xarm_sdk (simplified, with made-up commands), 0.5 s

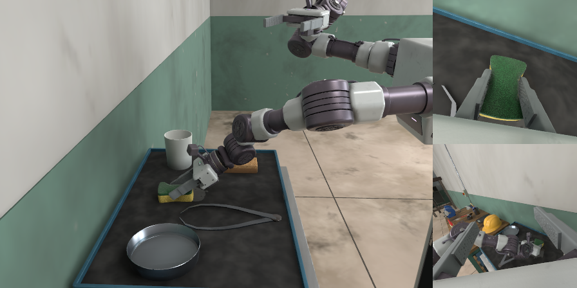R 488 1 454, 63 77 -7, 77 -63 4, 104. L 791 134 19, 82 8 -56, 10 -100 0, 47. Camera 613 1030 541, 5 -92 -39, -100 -5 -1
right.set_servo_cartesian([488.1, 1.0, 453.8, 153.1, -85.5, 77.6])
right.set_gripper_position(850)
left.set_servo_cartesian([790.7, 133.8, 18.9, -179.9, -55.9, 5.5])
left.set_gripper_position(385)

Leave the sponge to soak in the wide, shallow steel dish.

right.set_servo_cartesian([489.4, 2.1, 453.3, 152.9, -85.4, 77.8])
left.set_servo_cartesian([741.4, 132.2, 13.5, -179.6, -55.6, 5.4])
left.set_gripper_position(374)
